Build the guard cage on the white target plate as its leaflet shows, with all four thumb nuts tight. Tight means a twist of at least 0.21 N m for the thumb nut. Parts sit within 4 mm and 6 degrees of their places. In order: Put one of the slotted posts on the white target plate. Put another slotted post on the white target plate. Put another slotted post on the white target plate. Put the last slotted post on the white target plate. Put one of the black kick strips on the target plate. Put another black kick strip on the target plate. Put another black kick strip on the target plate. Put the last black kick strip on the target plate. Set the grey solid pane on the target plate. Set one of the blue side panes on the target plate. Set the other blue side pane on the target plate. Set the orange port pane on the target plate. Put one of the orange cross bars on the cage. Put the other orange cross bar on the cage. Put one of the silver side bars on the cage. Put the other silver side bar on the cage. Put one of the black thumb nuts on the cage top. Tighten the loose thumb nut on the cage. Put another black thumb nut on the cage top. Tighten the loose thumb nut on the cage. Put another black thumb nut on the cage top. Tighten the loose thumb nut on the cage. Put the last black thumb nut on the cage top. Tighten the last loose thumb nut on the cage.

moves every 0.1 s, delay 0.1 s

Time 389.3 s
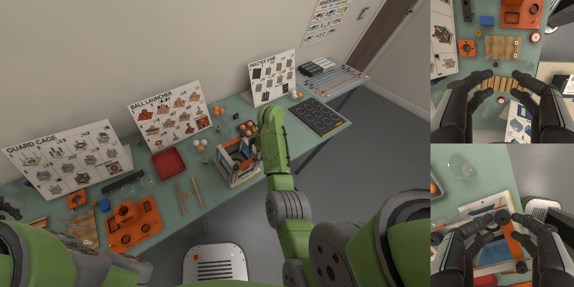C554 R550670352500600500532500405031t518477647i518524647m482523647r482477647e550620277 L344641270500600500551500414031t518523646i518477647m482477647r482523646e413605249

R507499492500442500500
R508499493500443500500
R510500495500442500500
R510500498500446500500
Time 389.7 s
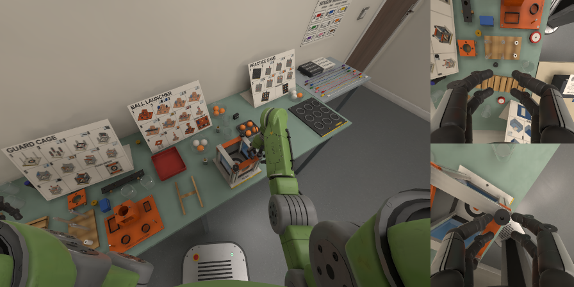C554 R553670350500600500593500464031t518477647i518524647m482523647r482477647e550616273 L344641270500600500551500414031t518523646i518477647m482477647r482523646e413605249

R506500499500466500500
R503499499500488500500e500492501 Le500501500
hold
hold
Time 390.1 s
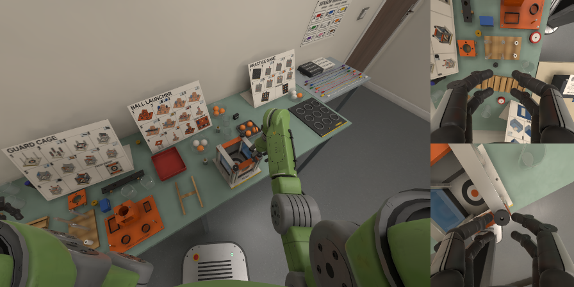C554 R555671349500600500600500505031t518477647i518524647m482523647r482477647e551614272 L344642270500600500551500414031t518523646i518477647m482477647r482523646e413606249

R501500499500501500500t500503500i500496500m500497500r500503500
R500499499500502500500t500508500i500491500m500492500r500508500
R500500499500503500500t500512500i500488500m500488500r500512500
R501500499500504500500t500505498i500491496m500492497r500508497
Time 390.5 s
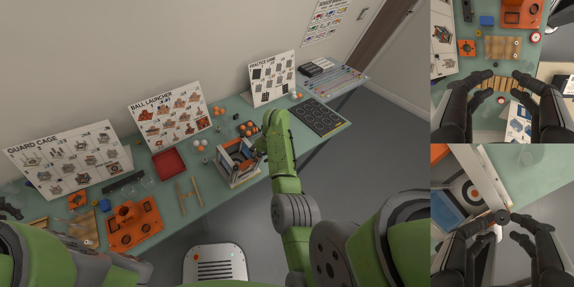C554 R555671349500600500600500503023t518481647i518520648m482519647r482481647e551614272 L344642270500600500551500414031t518523646i518477647m482477647r482523646e413606249

R500500499500508500500t500513494i500478490m500483492r500517492
R499500499500513500500t500522488i500467481m500474485r500525485
R497499499500523500500t500523488i500466481m500477486r500523486
R496499500500533500500t500525488i500464481m500479489r500521489
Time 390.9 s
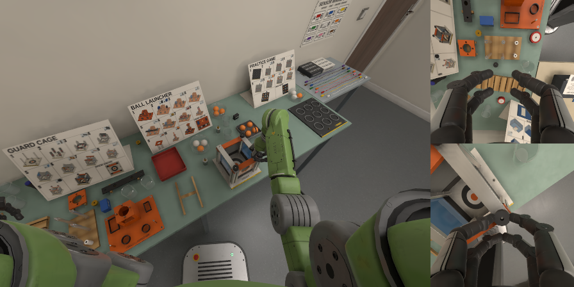C554 R554671349500600500599500487020t518482646i518518646m482505641r482494641e551614272 L344642270500600500551500414031t518523646i518477647m482477647r482523646e413606249

R495499501501543500500m500480489
R494499503501550500500
R495499504500552500500
R496499505500552501500
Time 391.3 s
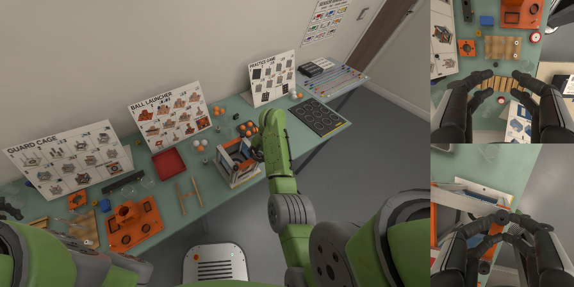C554 R551671351500600500569500428019t518483646i518518646m482505642r482495642e550617273 L344642270500600500551500414031t518523646i518477647m482477647r482523646e413606249

R497499506500553500500
R499499507500553500500
R501499507501553500500
R502499507501553500500
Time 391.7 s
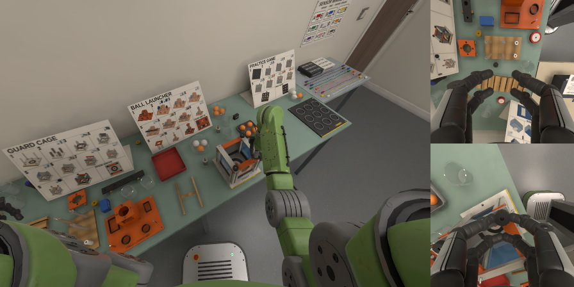C554 R550671354500600499497499400019t518482646i518518646m482505642r482495642e550620277 L344642270500600500551500414031t518523646i518477647m482477647r482523646e413606249

R504499507500553500500
R505499506500553500500
R506499505500553500500
R507499503500552500500
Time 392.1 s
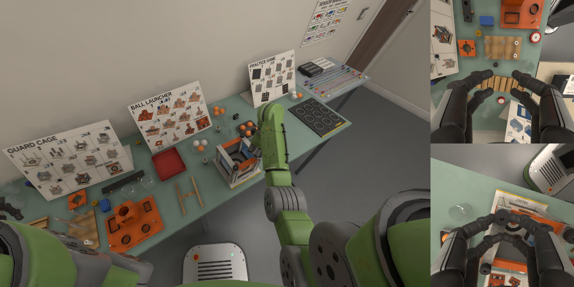C554 R551671357500600500426500432019t518482646i518518646m482505642r482495642e550623281 L344642270500600500551500414031t518523646i518477647m482477647r482523646e413606249

R508499502500552500500
R509499501500553500500
R509499499500553499500
R509499498500552499500
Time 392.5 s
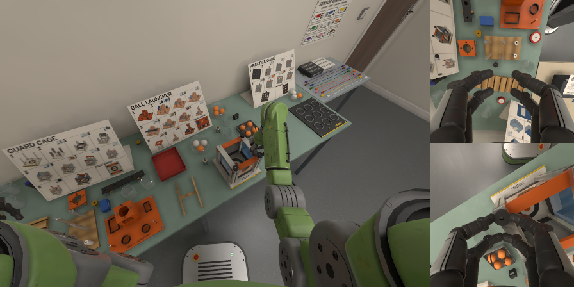C554 R555671358500600500400500505019t518482646i518518646m482505642r482495642e551626283 L344642269500600500551500414031t518523646i518477647m482477647r482523646e413606249

R508499496501552500500
R508499494501553500500
R507499493500553500500
R505499493500551500500
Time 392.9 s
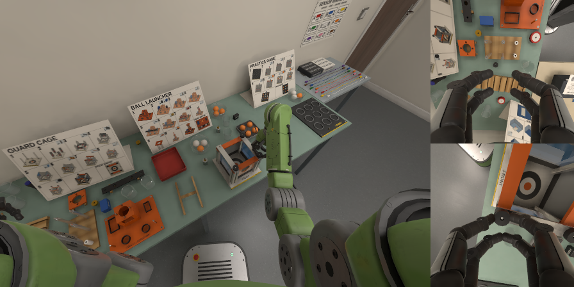C554 R558671357500600500434500575019t518482646i518518646m482505642r482495642e552630282 L344642270500600500551500414031t518523646i518477647m482477647r482523646e413606249

R504499493500543500500
R503499494500535500500
R502499495500530500500
R501499495500529500500
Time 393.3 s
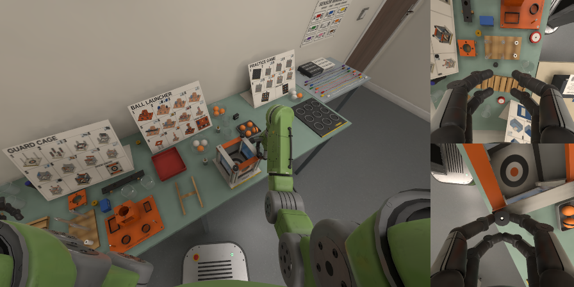C554 R559671354500600500488500599020t517482646i518518646m482505642r482495642e553632281 L344642270500600500551500414031t518523646i518477647m482477647r482523646e413606249

R501499495500529501500
R501499494500530501500
R500499495500530500500
R500499495500527500500
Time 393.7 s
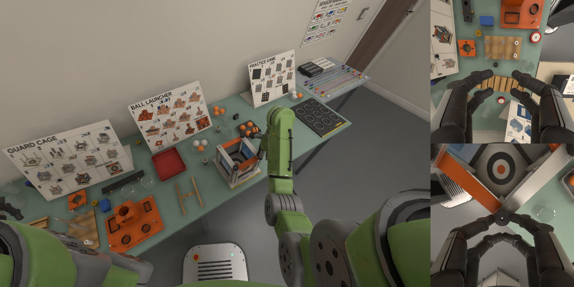C554 R559671352500600500531500595020t517482646i518518647m482505642r482495642e553634280 L344642270500600500551500414031t518523646i518477647m482477647r482523646e413606249

R500499496500518500500i499464481r500520488
Ri498463480
Rt503525488i498463480
Ri498463480
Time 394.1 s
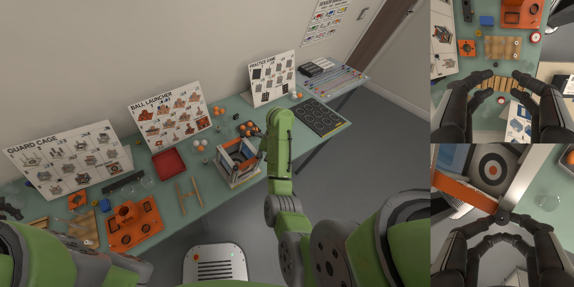C554 R559671351501600500549499587021t516482646i518519647m482505642r482495642e552635279 L344642269500600500551500414031t518523646i518477647m482477647r482523646e413606249

Ri498463480
Ri498463480
Ri498464480
Ri498464480
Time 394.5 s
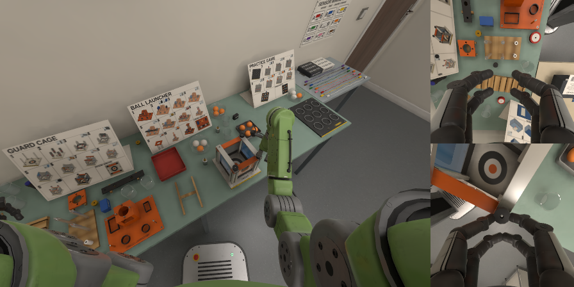C554 R559671351501600500550499587019t518482646i518518647m482505642r482495642e552635279 L344642270500600500551500414031t518523646i518477647m482477647r482523646e413606249

Ri497465481
Ri497465481
Ri497465481
R500500499500500500500i497465481
Ri497465481
Ri497465481
R499499500t500525488i498465481
Rt500521490i498469485m500482490r500517490
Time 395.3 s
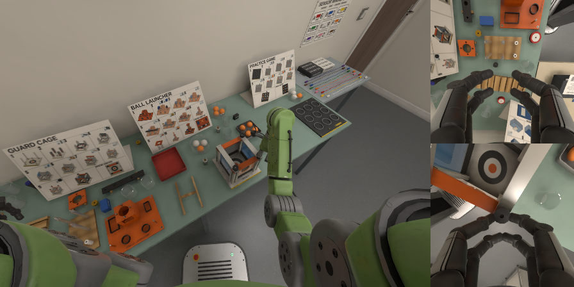C554 R559671351501600500550499587019t519483646i518517646m482505642r482495642e552635279 L344642270500600500551500414031t518523646i518477647m482477647r482523646e413606249

R498499501500498501500t500509496i499486495m500492496r500508496
R497499502500496501500t501500500i500500501m500500501r500500501
R498499503500489501500t500499500i500501500m500501500r500499500
R499500503500479501500t500499500i500502500m500501500r500499500
R500500505500465500500t500499499i500501499m500502499r500498499
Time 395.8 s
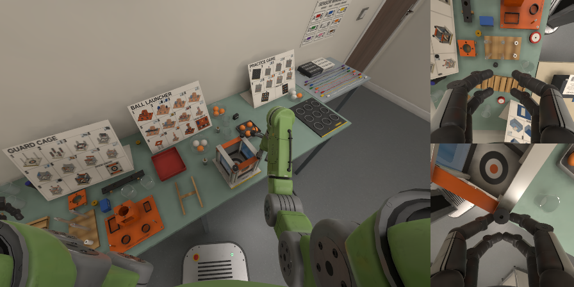C554 R559671352500600500543500590024t518480647i518519647m482507643r482493643e552635280 L344642270500600500551500414031t518523646i518477647m482477647r482523646e413606249

R500500507500453500500t500497499i500503499m500505500r500495500
R500499507500447500500t500495500m500511502r500489502
R499499506500447500500m500512503r500488503
R500499504501464500500t500499501m500510503r500490503
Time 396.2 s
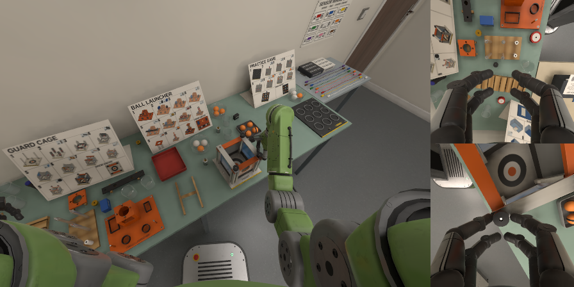C554 R559671355500600500480500598029t518477646i518522646m482512643r482488643e553632282 L344642270500600500551500414031t518523646i518477647m482477647r482523646e413606249

R501499501t500502500m500506502r500493502
R501499499500498500500t500502500m500504501
Rm500502501
Rm500502501
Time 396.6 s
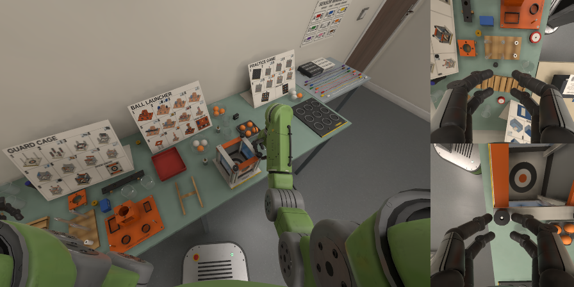C554 R559671356500600500450500587031t518476646i518523646m482522646r482478646e553631282 L344642270500600500551500414031t518523646i518477647m482477647r482523646e413606249

Rt500501500i500499500m500500501
R501500499t500506500i500493500m500494500r500506500
R501500499500501501500t500511500i500489500m500488500r500511501
R501500498500503501500t500511500i500489500m500489500
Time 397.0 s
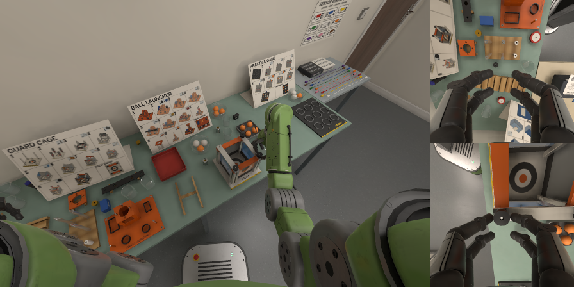C554 R559671356500600500450500587025t518480646i518520647m482520647r482480646e553631282 L344642270500600500551500414031t518523646i518477647m482477647r482523646e413606249

R501500498500504500500t500506497i500491496m500492496r500507497
R501500498500507500500t500514492i500478489m500483490r500516490
R502500498500512500500t500521489i500468482m500476485r500523485
R502499496501521500500t501522489i500467482m500479488r500520488
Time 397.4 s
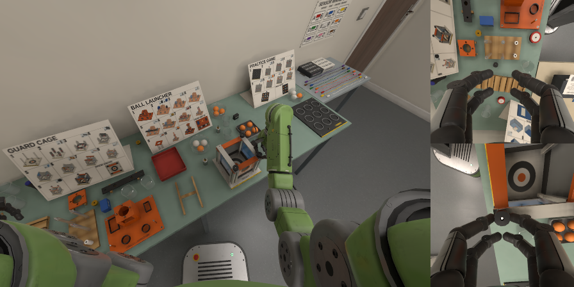C554 R559671356500600500458500591021t518481646i518518646m482506641r482493642e553631282 L344642270500600500551500414031t518523646i518477647m482477647r482523646e413606249

R502499494501531500500t501523489m500483490
R502499494500533500500
R504498495500531499500
R505499495500529500500
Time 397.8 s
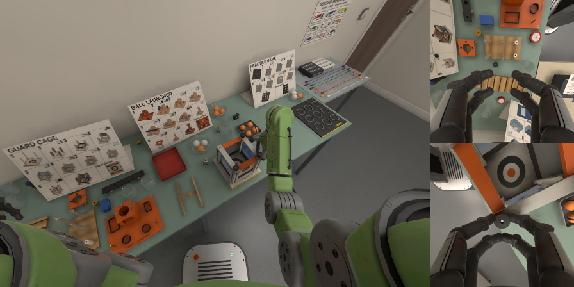C554 R559671354500600500499500600019t518483645i518518646m482504641r482494641e553633281 L344643270500600500551500414031t518523646i518477647m482477647r482523646e414606249

R505499495500528500500
R503499495500528500500
R501499495500528500500
R501499496500520500500
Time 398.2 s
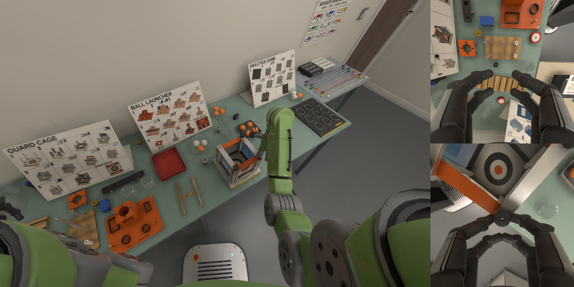C554 R558671352500600500539500592020t518482646i518518646m482504641r482494641e553635280 L344642270500600500551500414031t518523646i518477647m482477647r482523646e413606249

hold
hold
hold
hold
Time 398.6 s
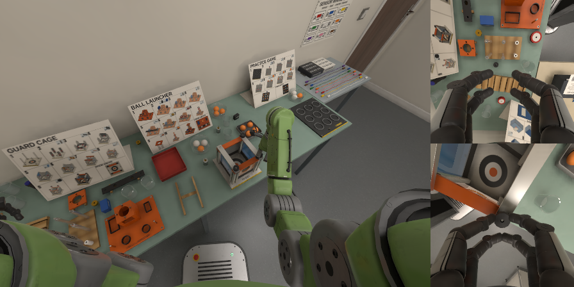C554 R558671351500600500550500587019t519483645i518518646m482504641r482494641e553636279 L344643269501600500551500414031t518523646i518477647m482477647r482523646e414606248

hold
hold
hold
R501499498500500500500
hold
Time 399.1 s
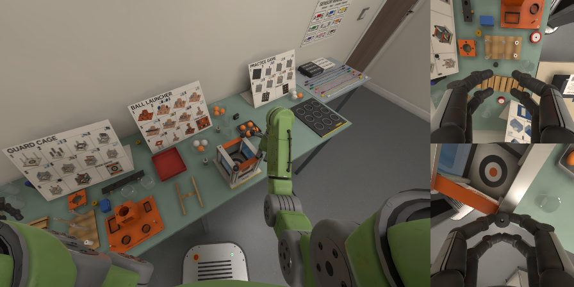C554 R558671351500600500550500587019t519483645i518518646m482504641r482494641e553636279 L344642269500600500551500414031t518523646i518477647m482477647r482523646e414606248

Rt500520491i500467483
hold
R503499498t500512495i500479491m500489495r500511495
R505499498500498500500t500502499i500496499m500498499r500502499
R506499498500493500500t500499500i500501500m500501500r500499500
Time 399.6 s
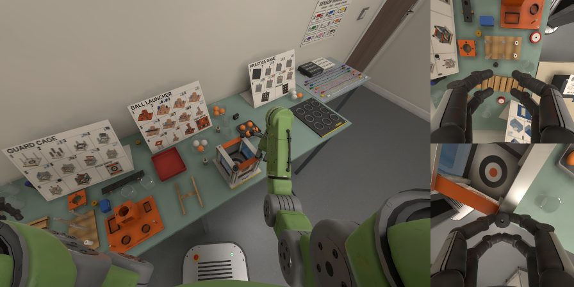C554 R558671351500600500550500587019t519483645i518518646m482504641r482494641e553636279 L344642269500600500551500414031t518523646i518477647m482477647r482523646e413606248

R506500499500484500500t500499500i500501500m500501500r500499500
R506500502500472499500t500499500i500501500m500502500r500499500
R505500505500459499500t500499500i500501500m500502500r500498500
R501500507500451500500t500498500i500502500m500502500r500498500
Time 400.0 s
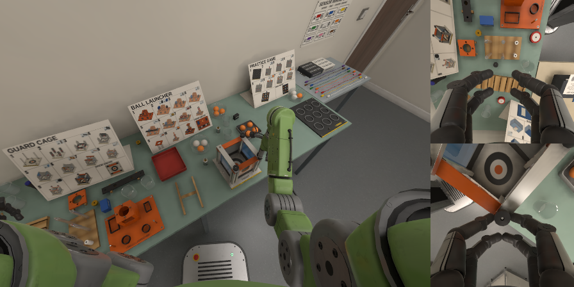C554 R559671352500600500534500594025t519480646i518521646m482506641r482492642e553635280 L344642269500600500551500414031t518523646i518477647m482477647r482523646e414606249

R499500508500447501500
R498499506500455500500t500501500
R499499502500476500500m500502500r500498500
Rt499500500m500509503r500492503
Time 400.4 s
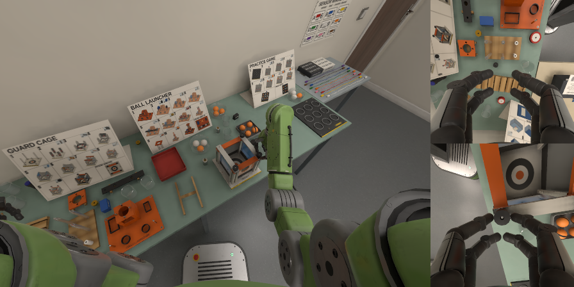C554 R559671355500600500463500593028t519478646i518523646m482508641r482490642e553632282 L344642270500600500551500414031t518523646i518477647m482477647r482523646e413606249

Rm500509503r500492503
Rt500498500
Rt500503501i500496500m500501503r500499503
Rt500509500i500490500m500494502r500506502
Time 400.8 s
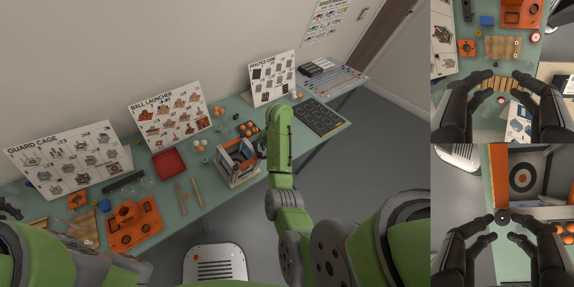C554 R559671356500600500452500588028t518479646i518523646m482516644r482483644e553632283 L344642270500600500551500414031t518523646i518477647m482477647r482523646e413606249

R501499499501502500500t500508500i500491500m500496501r500504501
R501499499501503500500t500506497i500489496m500492496r500508496
R502500499500505500500t500515492i500476488m500482490r500519490
R502500498500509500500t500523487i500466480m500473483r500528483
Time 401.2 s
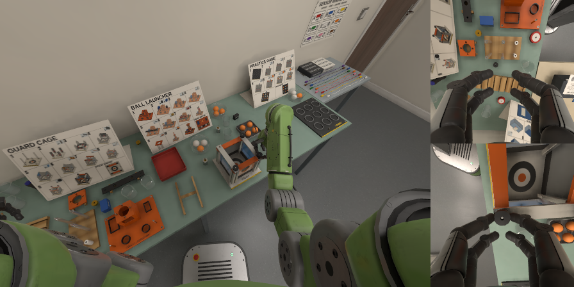C554 R559671356500600500454500589022t518481647i518520648m482513646r482486646e553632282 L344642270500600500551500414031t518523646i518477647m482477647r482523646e413606249

R502499497500516500500t500523489i500467482m500479488r500521488
R503499495500526500500t501525488i500466482m500479488r500521488
R503499494500533500500t501525489m500479489
R502499494500533500500i500465482e500501497
